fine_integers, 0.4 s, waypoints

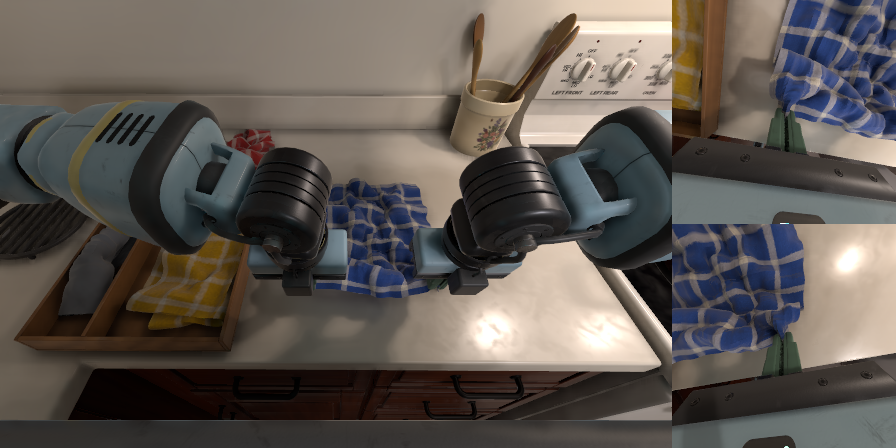R 381 -150 993, 20 0 -98, 0 -100 0, 2. L 379 44 992, 19 1 -98, 0 -100 -1, 2. Base. Head 0 49. Camera 158 0 1374, 66 0 -75, 0 -100 0
38091,-15022,99342,31256,-10,3103,224,37942,4389,99232,-31206,25,-3012,235,0,0,0,4,8495

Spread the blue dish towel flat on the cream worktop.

33826,-15029,95247,31401,38,861,0,33656,4392,95290,-31348,140,-832,0,0,6,-1,8,8496
